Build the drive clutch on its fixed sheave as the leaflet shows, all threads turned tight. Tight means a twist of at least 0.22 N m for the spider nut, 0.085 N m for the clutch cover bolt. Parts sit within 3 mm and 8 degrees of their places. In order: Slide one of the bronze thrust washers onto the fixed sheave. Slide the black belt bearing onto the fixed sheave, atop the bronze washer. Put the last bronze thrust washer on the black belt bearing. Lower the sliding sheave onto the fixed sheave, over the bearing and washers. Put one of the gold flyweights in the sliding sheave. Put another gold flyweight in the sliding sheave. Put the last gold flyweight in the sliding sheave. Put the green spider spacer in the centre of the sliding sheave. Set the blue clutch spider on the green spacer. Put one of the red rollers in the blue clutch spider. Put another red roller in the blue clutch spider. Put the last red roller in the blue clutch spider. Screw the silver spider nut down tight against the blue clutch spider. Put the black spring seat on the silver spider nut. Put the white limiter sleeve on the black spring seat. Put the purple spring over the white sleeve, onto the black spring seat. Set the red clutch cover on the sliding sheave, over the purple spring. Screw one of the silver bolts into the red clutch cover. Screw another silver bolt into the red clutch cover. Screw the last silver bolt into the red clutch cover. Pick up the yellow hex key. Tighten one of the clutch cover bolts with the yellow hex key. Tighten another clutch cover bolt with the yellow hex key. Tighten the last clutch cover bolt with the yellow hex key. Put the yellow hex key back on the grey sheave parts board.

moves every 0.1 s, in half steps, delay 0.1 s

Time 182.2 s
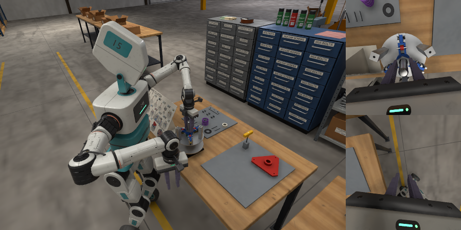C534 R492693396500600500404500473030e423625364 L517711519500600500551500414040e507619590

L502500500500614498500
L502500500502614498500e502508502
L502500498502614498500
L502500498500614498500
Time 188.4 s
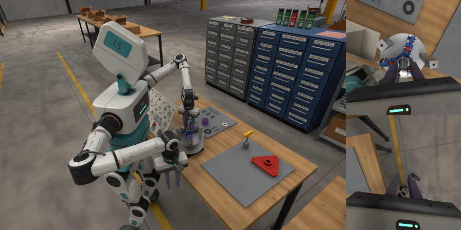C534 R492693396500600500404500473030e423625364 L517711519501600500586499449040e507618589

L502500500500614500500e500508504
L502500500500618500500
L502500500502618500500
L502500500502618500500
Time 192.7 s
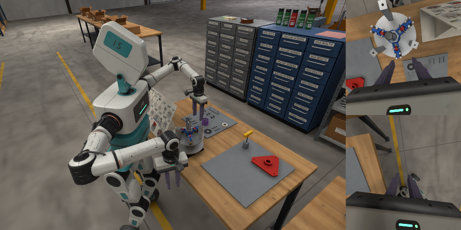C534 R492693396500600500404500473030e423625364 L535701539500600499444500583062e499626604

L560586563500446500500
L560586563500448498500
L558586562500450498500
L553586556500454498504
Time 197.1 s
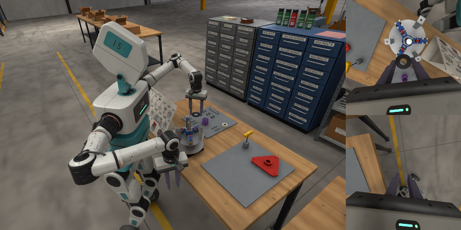C534 R492693396500600500404500473030e423625364 L527688530501600500405500531057e500620601

L447498442e516478462
L467530464
L486534484
L497524494
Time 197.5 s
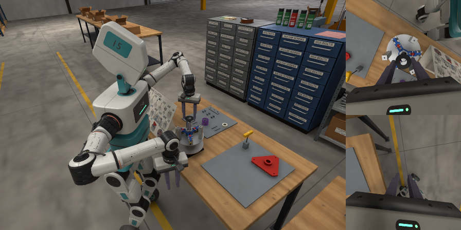C534 R492693396500600500404500473030e423625364 L517689519500600501405500532057e503615593

hold
L500502500
hold
hold
L500500500
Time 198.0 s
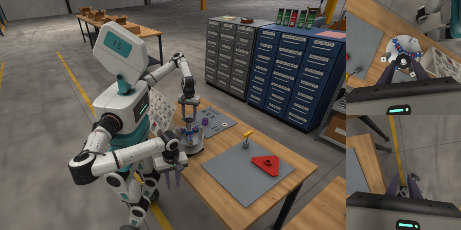C534 R492693396500600500404500473030e423625364 L517691519500600500405500532057e504616593

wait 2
L500510502
L500520502
L500528502
L500534500
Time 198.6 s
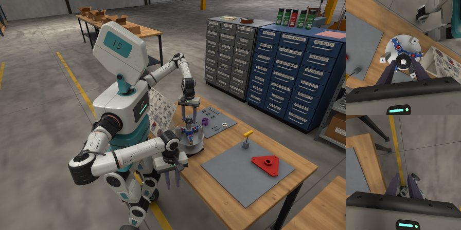C534 R492693396500600500404500473030e423625364 L517694519500600500405500532057e504617593

L500542500
L500548500
L500548500
L500542500
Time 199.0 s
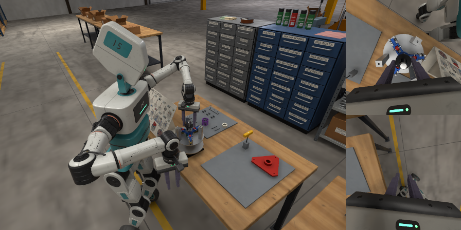C534 R492693396500600500404500473030e423625364 L517703519500600500405500531057e506621592

L500528500
L500516500500500500510
L500508500500500500509
hold
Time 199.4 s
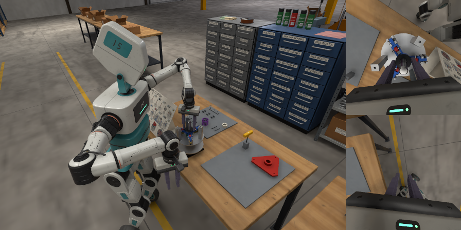C534 R492693396500600500404500473030e423625364 L517709519500600500405500532057e508624592

hold
L500500500
hold
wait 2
L500484500e495484505
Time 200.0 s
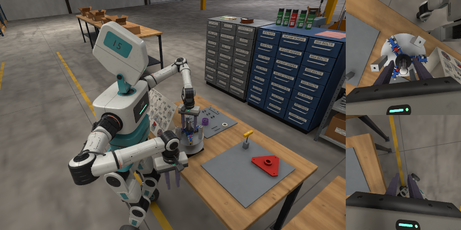C534 R492693396500600500404500473030e423625364 L517709519500600500405500532066e508624592

L500464500
L502440502
L509422507498496500500
L529422523494488501500
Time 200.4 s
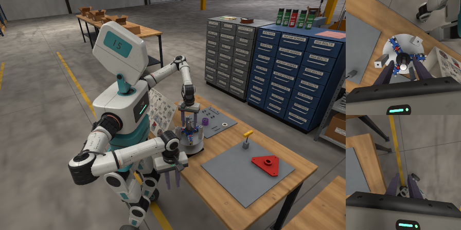C534 R492693396500600500404500473030e423625364 L517702519500600500405500532066e506621593

L553436540490480503497
L571478552488474503500
L582520559488470501500
L584546561488468501500e479536541
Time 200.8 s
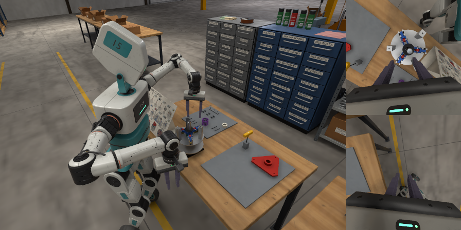C534 R492693396500600500404500473030e423625364 L527689527499600493402500518066e500621602

L584552561486468500494e480534535
L582554561486470498500e483534528
L582554561488470497500
L583554559488470497500
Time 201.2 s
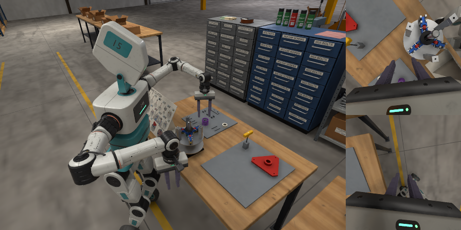C534 R492693396500600500404500473030e423625364 L546700541500598482400499494058e496629609

L585554558487470495497
L584554561487468493500
L583554559487468493500
L585554558487470493500
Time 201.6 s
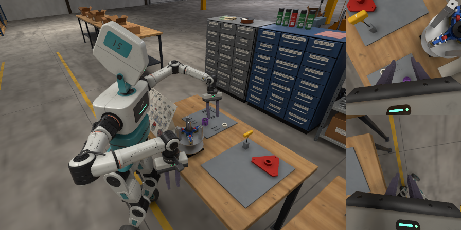C534 R492693396500600500404500473030e423625364 L566713556509596472405499468055e496638611

L585554558489470493496
L583556557489470491500
L577556551491474491500
L559554541493480493500
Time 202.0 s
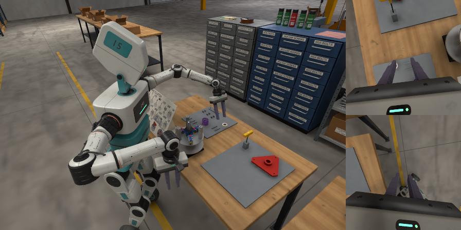C534 R492693396500600500404500473030e423625364 L582723567518593467413499450051e499643608

L541548525495486495500
L523534509498492496500
L508522501
hold
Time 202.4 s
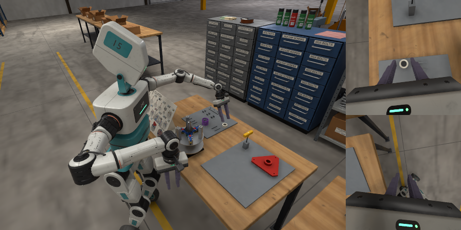C534 R492693396500600500404500473030e423625364 L592734574524591465419499441051e504650603

hold
hold
hold
hold
L502516500
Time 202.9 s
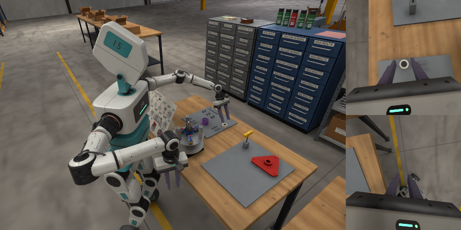C534 R492693396500600500404500473030e423625364 L592735574525591466420500441051e504651603

L502530500
L502542500500498500500
L500544498
L500534500
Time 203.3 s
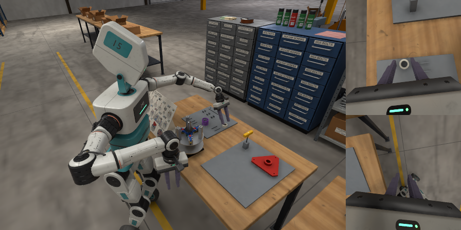C534 R492693396500600500404500473030e423625364 L592741574525591466420500440051e505654601

L500520500500500498477e507504493
L500508500e504498498
hold
hold
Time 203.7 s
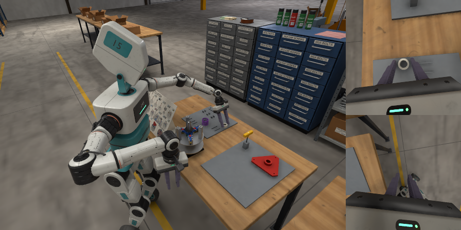C534 R492693396500600500404500473030e423625364 L592746574526590466420500440051e505656599

hold
hold
hold
hold
L498484498
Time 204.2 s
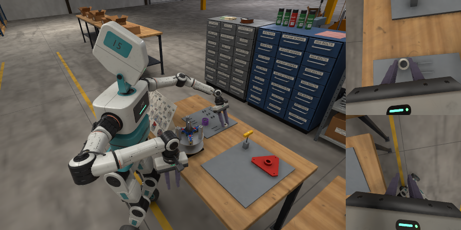C534 R492693396500600500404500473030e423625364 L592746574526590466420500440039e505656599

L491464493502502500500
L473444479500504502500
L451432463500508502500
L434426451500512500500
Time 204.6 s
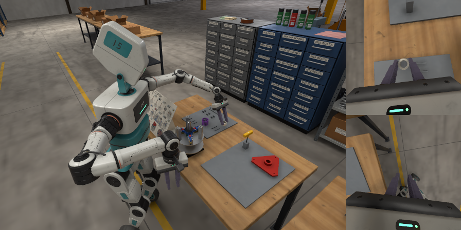C534 R492693396500600500404500473030e423625364 L588737571525591466419501442039e503650604

L423426443498514502500
L418428437498514502500
L416430437500514502500
L416432437498514502500
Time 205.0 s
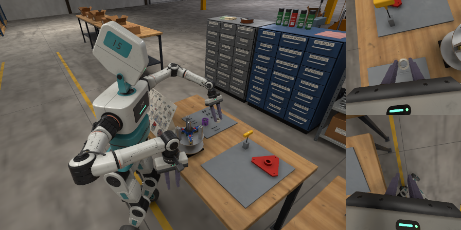C534 R492693396500600500404500473030e423625364 L571720558522590464413501450039e492642614

L416430435498516502500
L416430435500516502500
L416430437500514502500
L418432437498514504500e489478505
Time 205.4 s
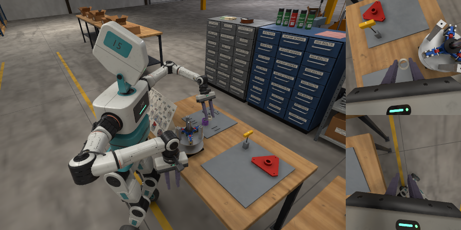C534 R492693396500600500404500473030e423625364 L553705544519590462409502460039e485639620

L418432437498516504500
L416430435500516502500
L416430435500514502500
L416438435500514502500
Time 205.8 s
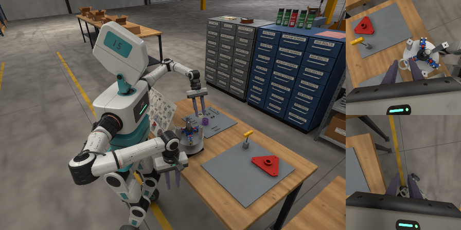C534 R492693396500600500404500473030e423625364 L535690530514591460405501470039e484634620

L416452437498516502500
L434488449498512502500
L456522467498508502500
L478530484
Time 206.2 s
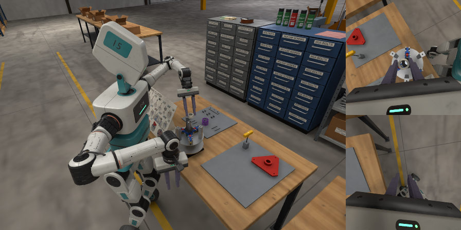C534 R492693396500600500404500473030e423625364 L519683518510591459402501478039e487629617

L493522495
L500512498
L502504500
hold
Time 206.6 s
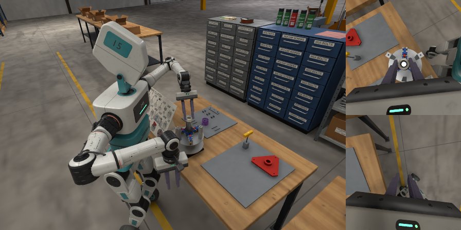C534 R492693396500600500404500473030e423625364 L517687517509590458402500479039e488630617

hold
hold
L500512500
L500526500500500498500e500500498
L500540500
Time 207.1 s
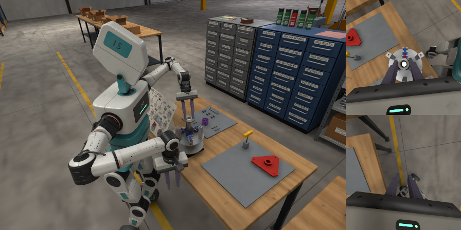C534 R492693396500600500404500473030e423625364 L517688517509590458402500479039e488631617

L500548500
L502554500
L500554500
L500540500
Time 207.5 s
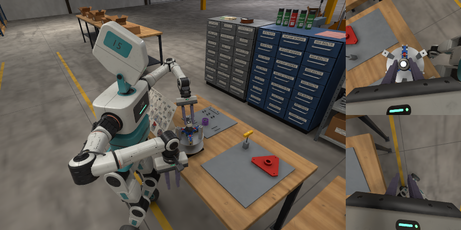C534 R492693396500600500404500473030e423625364 L517700517509590458402500480039e489634617

L500524502500500500510
L500510500
hold
hold
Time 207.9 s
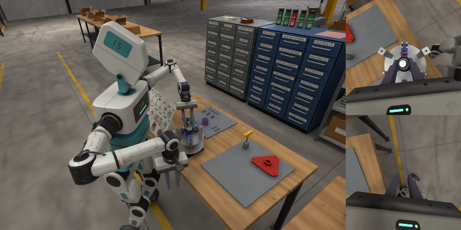C534 R492693396500600500404500473030e423625364 L517705517509590458402501480039e489635617

hold
hold
hold
hold
L500484500
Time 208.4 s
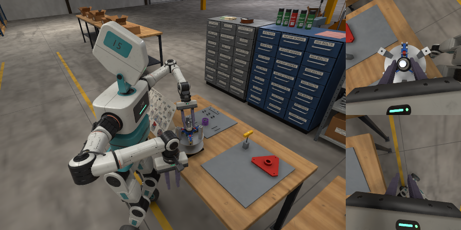C534 R492693396500600500404500473030e423625364 L517705517509590458402501480049e489635617

L500464500
L502438504
L508420513502500500500
L521422538508500501500e485474506
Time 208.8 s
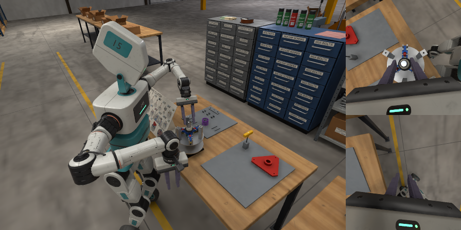C534 R492693396500600500404500473030e423625364 L518695518509590458402501479049e488633617

L534438564513500505504
L546478585517500504500
L552522599519502504507
L552546603519502506500
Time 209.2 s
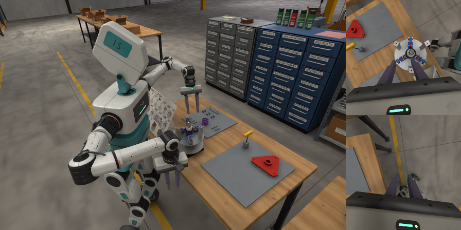C534 R492693396500600500404500473030e423625364 L526685533508594467402501480056e484631619

L554552600519500504500
L552556599521498504500
L552556601521498504505
L552556601520500502500e504502498
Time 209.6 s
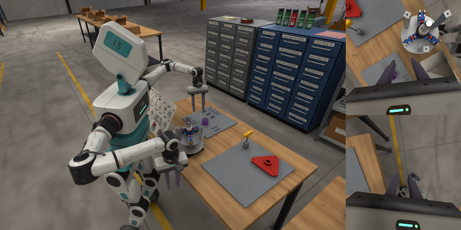C534 R492693396500600500404500473030e423625364 L537696555504598480402499480061e482635621

L552556599520500502500
L552562595518500502500
L547572587516500502503
L539586572514500502500
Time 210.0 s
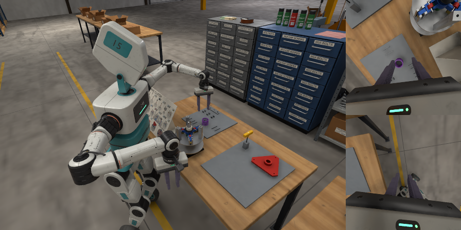C534 R492693396500600500404500473030e423625364 L548709576501600493402499480064e483637621

L529592555512500501500
L516586532508500499500
L508572513
L502548504e509502493
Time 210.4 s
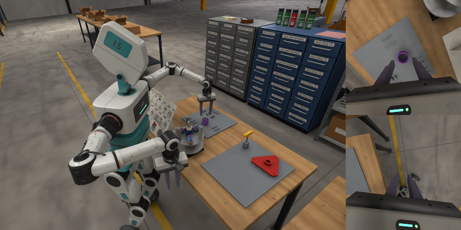C534 R492693396500600500404500473030e423625364 L553728586499600499402499480064e488640618

L500526502e507500495
hold
L500504500
hold
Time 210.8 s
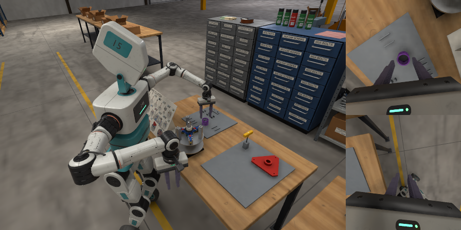C534 R492693396500600500404500473030e423625364 L554733586500600500402500480064e489641617

hold
hold
L500514500502500500500
L500528502
L500538502
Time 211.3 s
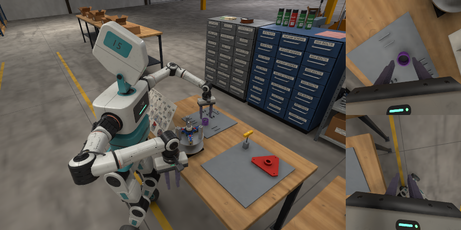C534 R492693396500600500404500473030e423625364 L554735586500600501402500480064e490641617

L498542500
L500532500
L500518500500500500477
L500508500
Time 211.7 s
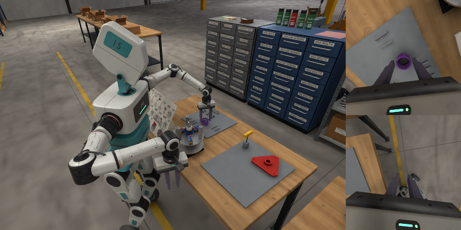C534 R492693396500600500404500473030e423625364 L554742586500600501402500480064e492643615

hold
hold
hold
hold
hold
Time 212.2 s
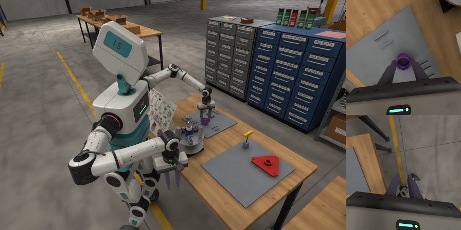C534 R492693396500600500404500473030e423625364 L553743586500600501402500480052e492643615

hold
L500484500
L500462500
L500436496
L495414493
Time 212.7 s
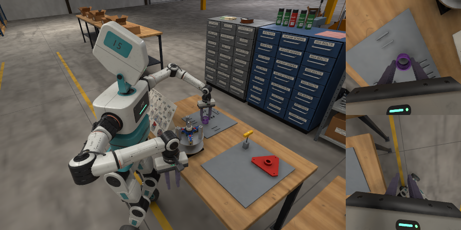C534 R492693396500600500404500473030e423625364 L553737586500600501402500480052e491643616

L488398481
L482394464e485470508
L472402447
L464412432
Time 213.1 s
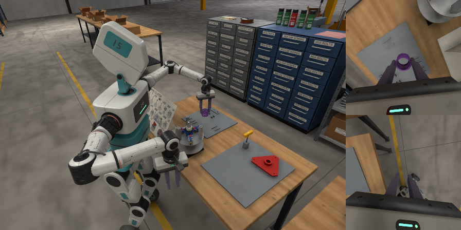C534 R492693396500600500404500473030e423625364 L550715581501600500402501480052e486638619

L456424421
L451434411
L449440407
L449442407e523462473
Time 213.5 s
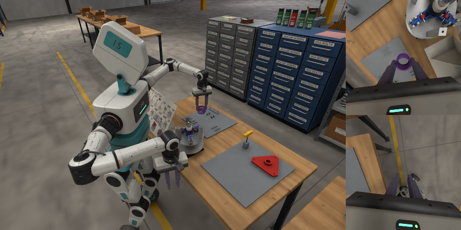C534 R492693396500600500404500473030e423625364 L541699563501600501402501480052e488633617

L449444407
L451444407
L451442407
L449444407e530450446
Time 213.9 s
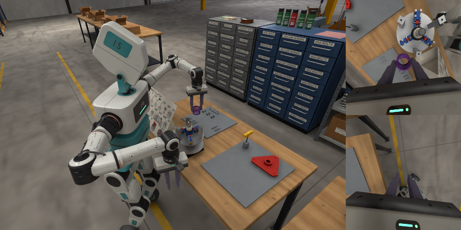C534 R492693396500600500404500473030e423625364 L530687543500600501402501480052e494624610

L448454405e527448440
L451468409
L462502432
L477530458
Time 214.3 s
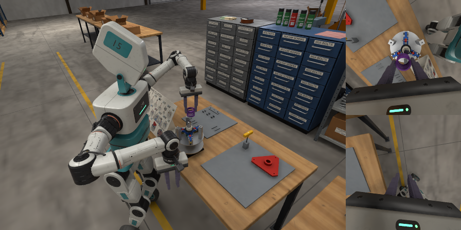C534 R492693396500600500404500473030e423625364 L519678523500600501402501480052e500614597

L490534481
L497522494
L500510500
hold
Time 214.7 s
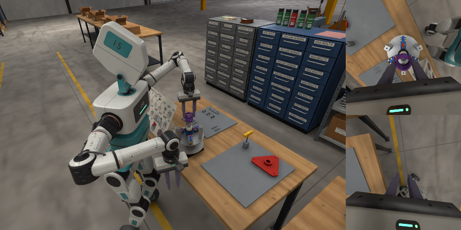C534 R492693396500600500404500473030e423625364 L517684519500600501402500480052e503614593

hold
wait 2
L502512498
L502526498
L500538500
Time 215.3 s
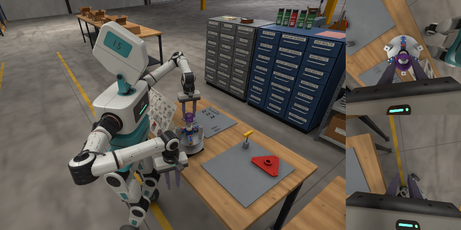C534 R492693396500600500404500473030e423625364 L517686519500600500402500480052e503615593

L500546500
L500554500e508514497
L500554500
L500540500
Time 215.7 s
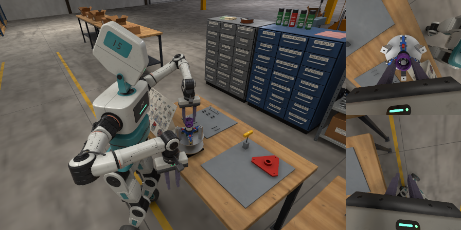C534 R492693396500600500404500473030e423625364 L517698519500600501402500480052e506619592

L500524500500500500510
L500510500500500500509
hold
hold
